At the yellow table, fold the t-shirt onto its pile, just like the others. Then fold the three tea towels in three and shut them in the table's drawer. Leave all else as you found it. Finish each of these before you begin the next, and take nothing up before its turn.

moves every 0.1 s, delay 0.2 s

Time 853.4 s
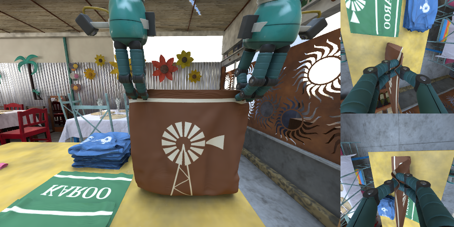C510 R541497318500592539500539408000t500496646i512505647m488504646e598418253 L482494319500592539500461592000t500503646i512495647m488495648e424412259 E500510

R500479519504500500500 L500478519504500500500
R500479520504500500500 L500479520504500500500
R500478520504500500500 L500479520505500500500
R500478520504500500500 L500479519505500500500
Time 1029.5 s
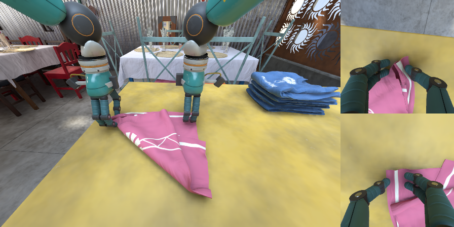C538 R516559327500600499496499400030t500475645i512523647m488523647e563457290 L453558322500600495501505600033t500525645i512477646m488475646e410454285 E500538

hold
Ri500501500
hold
Rt500501501
Rt500500501
R500502500t500507498i500495499m500494498 L500499500t500496499i500504499m500504499
R500498500t500516494i500487496m500487496 L500496500t500489497i500509498m500510498
R501492500t500523490i500480494m500481494 L500491501t500481493i500515495m500515495
R501484500t500519491i500483494m500483494 L500486501i500513496m500513496
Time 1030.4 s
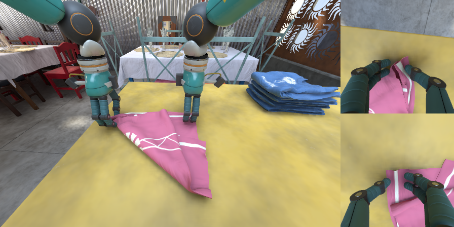C538 R516559326500600500496500400011t500486642i512515644m488514644e563456290 L453557321500600495501505600020t500518643i512483645m488481645e410454284 E500538

R501481499t500510496i500489497m500489497 L501484500500503500500t500493499i500507499m500507499
R502481497501500500500t500485508i500512505m500512505 L502484499499507500500t500502503i500500502m500500502
R504483493i500513506 L505486500499512500500t500505504
R505486491t500486506 L508489501499513500500t500504503i500498502m500498502
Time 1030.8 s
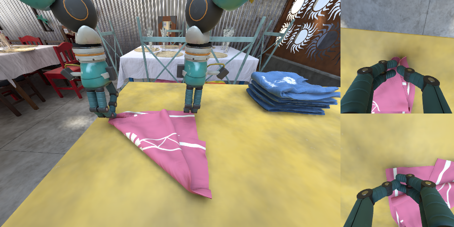C538 R516551326500600501496501400002t500490641i512510644m488510644e566451289 L454550322500600494508506600003t500509641i512491644m488489644e409450283 E500538

R503494493 L506495500499508501500t500513503i500488502m500489502
Rt500498501m500502501 Li500488502
Rt500499501 L499501501500500500500t500509502
L499501501
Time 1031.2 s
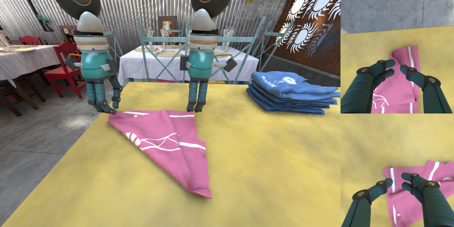C538 R517548323500600501496501400019t500481645i512517647m488518646e568447288 L456548322498600494518507598024t500521645i512481646m488480646e411449284 E500538

hold
R500500500t500499500i500502500m500501500 L500500500t500502500i500498500m500498500
Rt500495500i500506500m500505500 L500500501500499500500
R499501502i500505500 L499500503501498500500t500501500
R499502503 L498502506501497500500
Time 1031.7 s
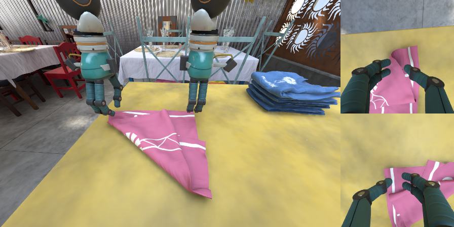C538 R517548323500600501496501400021t500480646i512519647m488519647e568447288 L456548322499600494517506598030t500524645i512478647m488477646e410449284 E500538

R498504503 L496503509501495500500
R498505504 L496505509502493500500
R497506505 L496506509502492499500
R498507505499500500500 L496507509502493499500
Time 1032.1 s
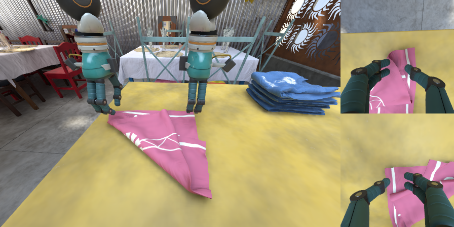C538 R517549325500600501496501400030t500476646i512523647m488523647e567448289 L455548325499600495511505599031t500525645i512477647m488477646e410450284 E500538

R498509504 L497508509502494500500
R498511504 L498509507502495500500
R499512503 L499510505502496500500
R500511502 L499511503501497500500
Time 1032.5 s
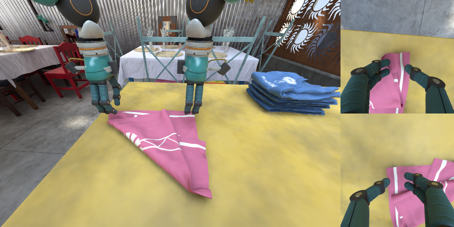C538 R516552327500600500496500400030t500476646i512523647m488523647e565452290 L453551329500600498501502600031t500525645i512477647m488477646e411452284 E500538

R500511501 L500511502
R500510500 L500509501
R500507500 L500507500
R500504500 L500504499
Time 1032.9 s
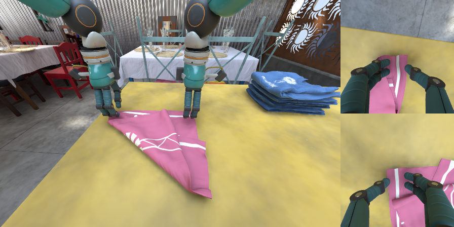C538 R516557327500600500496500400030t500476646i512523647m488523647e564456290 L453556330500600500498500600031t500525645i512477647m488477646e412455285 E500538

hold
hold
R500502500 L500502500
R500503500 L500504500
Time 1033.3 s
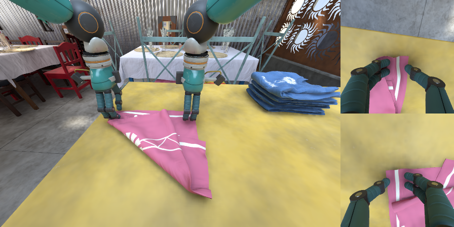C538 R516558327500600500496500400030t500476646i512523647m488523647e563457290 L453557330500600500498500600031t500525645i512477647m488477646e412456285 E500538

R500504500 L500505500
R500504500 L500504501
hold
hold
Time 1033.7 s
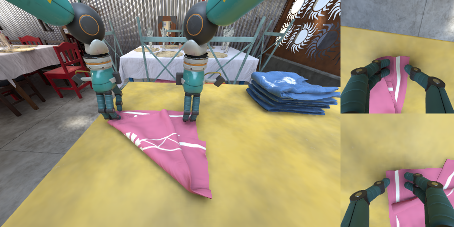C538 R516559327500600500496500400030t500476646i512523647m488523647e563457290 L453558330500600500498500600031t500524645i512477647m488477646e412457285 E500538

hold
L500503499500500500500
Rt500505500i500496501m500495500 Lt500496500i500504500m500504500
hold
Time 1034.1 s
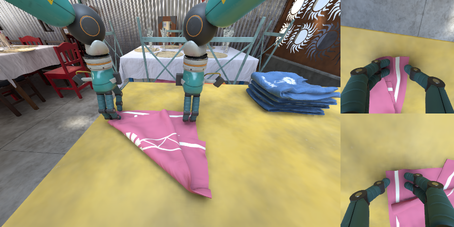C538 R515560327500600499496499400029t500476646i512522646m488522647e563458290 L453558330500600500498500600030t500524645i512477646m488477646e412457286 E500538

Rt500505500i500496500m500495500 Li500504500m500504500
Rt500505500i500495500m500495500 Lt500496500i500504500m500504500
Rt500505500m500495500 Li500504501m500504501
Rt500505500i500496501m500495500 Lt500497501i500504501m500504501
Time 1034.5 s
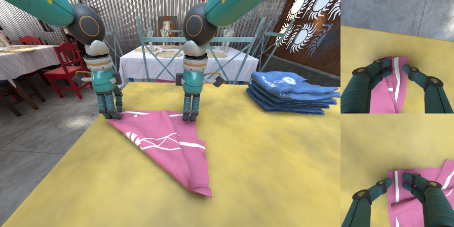C538 R515560327500600500496500400018t500482646i512518646m488517647e563458290 L453558330500600500498500600021t500519645i512482646m488481646e412457286 E500538

Rt500505500i500496501m500495500 Lt500497500i500504500m500505500
Rt500505500i500496501m500495500 Lt500496500i500505500m500505500
Rt500505500i500496500m500495500 Lt500496500i500505500m500505500
Rt500505500i500496500m500495500 Lt500496500i500504500m500505500
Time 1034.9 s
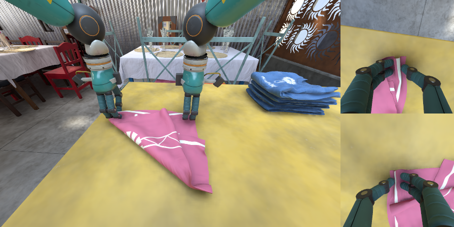C538 R515560327500600500496500400007t500488646i512513646m488511647e563458290 L453558330500600500498500600012t500515645i512487646m488487647e412457286 E500538

Rt500505500i500496501m500495500 L499503500t500496500i500504500m500505500
Rt500505500i500496501m500495500 Lt500496500i500504500m500505500
Rt500506500i500496501m500494500 Lt500496500i500504500m500505500
Rt500507499i500495500m500494499 Lt500501500i500505500m500506500
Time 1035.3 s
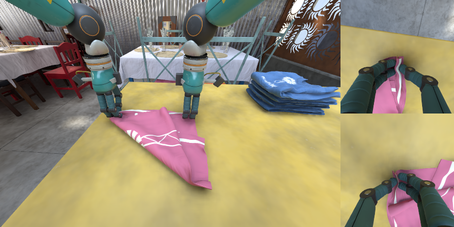C538 R515559328500600500496500400000t500492646i512509647m488508647e563457290 L453558330500600500498500600006t500512645i512490647m488490647e412457286 E500538

Rt500503499i500498499m500495499 Li500506500m500507499
Rt500513494i500490496m500490496 Li500506500m500502499
Rt500522488i500483492m500482491 Li500506499m500500499
Rt500528483i500478489m500477488 Lt500494498i500504498m500505498
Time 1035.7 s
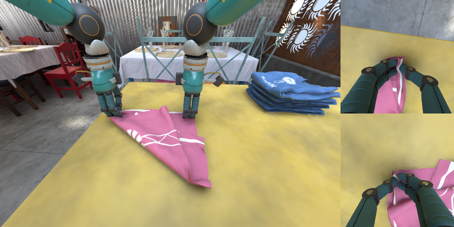C538 R515559328500600500496500400000t500493647i512508647m488506648e563457291 L453558330500600500498500600005t500515646i512493647m488493647e412457286 E500538

Lt500485494i500510495m500513495
Lt500477488i500516491m500519491
Lt500477487i500518490m500519490
hold
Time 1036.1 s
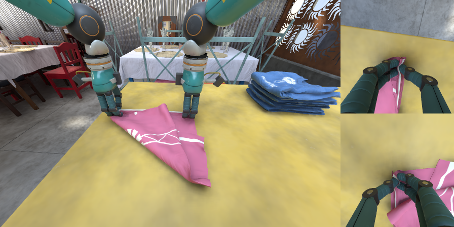C538 R515559327500600500496500400000t500494646i512507647m488505647e563457290 L453558330500600500498500600000t500510644i512497645m488497646e412457286 E500538

hold
R501504500
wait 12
R501500501 L499498501
R501495501501500500500 L499494501501501500500
R500489502502500500500 L500487502502503500500
R500482502502500500500 L500482501502504500500
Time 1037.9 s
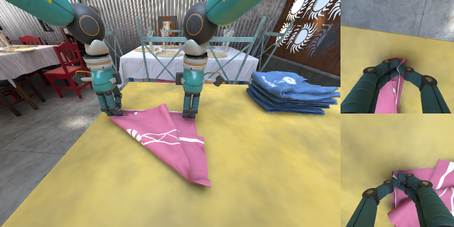C538 R515558327500600500496500400000t500495646i512507647m488505647e563456290 L453557330500600501498499600000t500509644i512497645m488497646e412456285 E500538

R500477501503500500500 L500478500502504500500
R500474499503500500500 L501475500503503500500t500479489
R500472499503500499500 L501473501504502500500
R500472500504500499500 L500472500504501500500
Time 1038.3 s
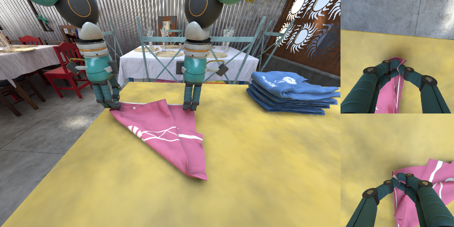C538 R515547328500600505496505400000t500495646i512507647m488505647e565448289 L453546331500600506504494600000t500509644i512497645m488497646e409449283 E500538

R500472500504500500500 L500472499504500500500
R500471499504500500500 L500471499504500500500e495478492
R500472499504500500500 L500471500503500500500e496479491
R501472499504500500500 L500472499503500500500
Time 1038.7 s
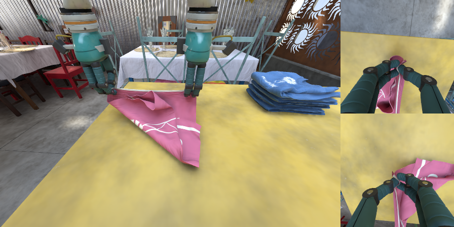C538 R515536328500599511495511401000t500495646i512507647m488505647e568438286 L453535331500599512504488599000t500509644i512497645m488497646e406440279 E500538

R500471498504500500500 L500471499504500500500
R500473496503500499500 L500474497504500500500
R500472496503500499500e502478490 L500472496504500500500
R500472494504500500500 L500472495503500500500
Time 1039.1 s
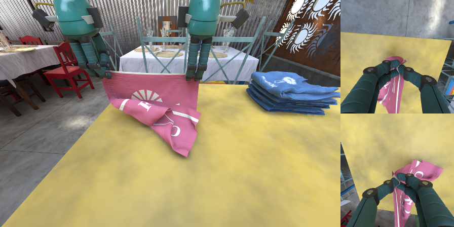C538 R515523328501598517496517402000t500495646i512507647m488505647e570429282 L453522330501598517504483598000t500509644i512497645m488497646e404432275 E500538

R500472493504500500500 L500472494503500500500
R501472493503500500500 L500471493504500500500
R500473493503500500500 L500473492504500500500
R500472493504500499500 L500473493503500500500
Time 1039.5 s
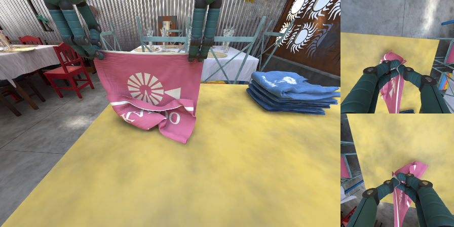C538 R516511325501597523496523403000t500495646i512507647m488505647e572420277 L453510328501597523504477597000t500509644i512497645m488497646e400426269 E500538

R500472493504500499500 L499472494503500500500e495485486
R500472493503500500500 L500471494504500499500
R500472492503500500500 L500472493504500499500
R500472493504500500500 L500473492503500500500
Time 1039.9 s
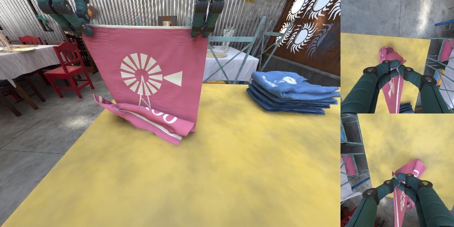C538 R515498322501596529496529404000t500495646i512507647m488505647e574413272 L453497325501596529504471596000t500509644i512497645m488497646e397419263 E500538

R500472492504500500500e503484485 L500472492503500500500
R500473492503500499500e502483484 L499472493504500500500
R500472492503500499500e504486485 L499472493504500500500
R500473492504500500500e504489487 L499473492503500500500
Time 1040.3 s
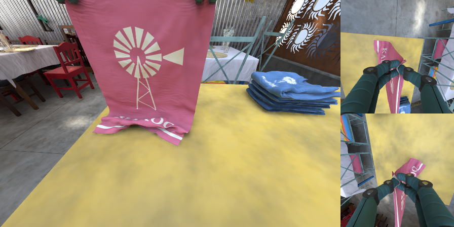C538 R515485318502594534496534406000t500495646i512507647m488505647e576406265 L453483321502594535504465594000t500509644i512497645m488497646e394415257 E500538

R500471493504500500500e503487485 L500471493504500500500
R500474493503500499500e503490488 L500474493503500500500
R500471494503500500500e504490487 L500471494504500500500
R500471494503500500500 L500471494503500500500
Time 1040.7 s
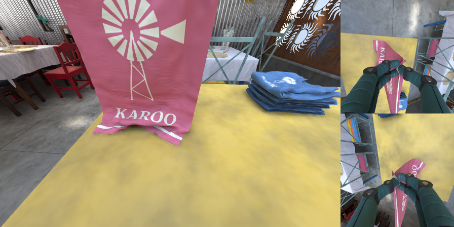C538 R515472315502592540496540408000t500495646i512507647m488505647e578401259 L453471318502592540504460592000t500509644i512497645m488497646e392412251 E500538

R500472494503500500500 L500472494502500500500
R500472495503500500500 L499472495502500500500
R500472496503500500500 L499471496503500500500
R500472496 L500472496503500500500
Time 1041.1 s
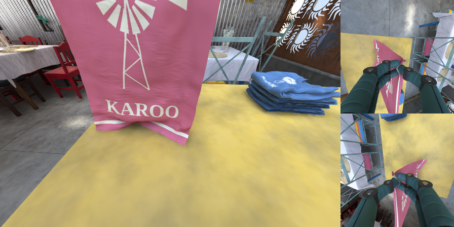C538 R515461313502590543496543410000t500495646i512507647m488505647e579397254 L453460316502590543504457590000t500509643i512497645m488497646e392409247 E500538

R500476496502500499500 L500476496502500500500e502492491
R500480496 L500481497501500500500
R500486497501500500500 L500486499501500500500
R500489499501500500500 L500489499
